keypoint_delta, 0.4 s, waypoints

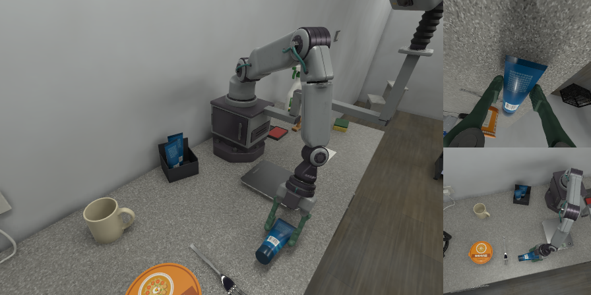R 164 489 360, -28 91 -31, 77 2 -64, 50. Camera 539, 1 54 84, 100 -2 0

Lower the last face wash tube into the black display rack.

R487461518480485504473509533
